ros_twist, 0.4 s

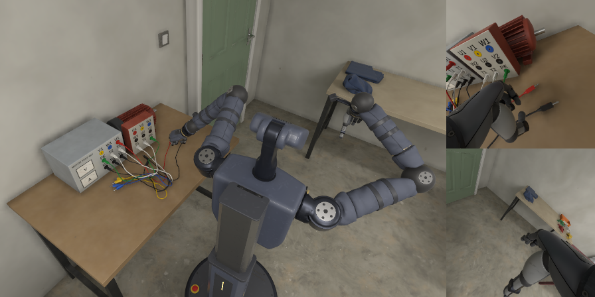R 506 -186 397, 0 0 -100, 100 0 0, 96, tips 15 -12 123, 21 106 124, 4 106 125, -13 107 122, -28 104 102. L 351 593 40, 19 6 -98, 31 -95 0, 7, tips 18 -32 106, 18 -63 108, 7 -44 74, -10 -40 66, -22 -39 59. Base. Camera -583 -149 1107, 66 32 -68, 49 -87 7

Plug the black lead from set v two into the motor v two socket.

right_twist: {linear: {x: 0.000, y: 0.000, z: 0.000}, angular: {x: 0.00, y: 0.00, z: 0.00}}
right_gripper: {position: 0.096}
right_thumb: {thumb_x: 0.000, thumb_y: 0.000, thumb_z: 0.000}
right_index: {index_x: 0.000, index_y: 0.000, index_z: 0.000}
right_middle: {middle_x: 0.000, middle_y: 0.000, middle_z: 0.000}
right_ring: {ring_x: 0.000, ring_y: 0.000, ring_z: 0.000}
right_little: {little_x: 0.000, little_y: 0.000, little_z: 0.000}
left_twist: {linear: {x: 0.015, y: -0.012, z: -0.032}, angular: {x: -0.01, y: -0.02, z: -0.10}}
left_gripper: {position: 0.007}
left_thumb: {thumb_x: 0.000, thumb_y: 0.000, thumb_z: 0.000}
left_index: {index_x: 0.000, index_y: 0.000, index_z: 0.000}
left_middle: {middle_x: 0.000, middle_y: 0.000, middle_z: 0.000}
left_ring: {ring_x: 0.000, ring_y: 0.000, ring_z: 0.000}
left_little: {little_x: 0.000, little_y: 0.000, little_z: 0.000}
cmd_vel: {linear: {x: 0.000, y: 0.000}, angular: {z: 0.000}}
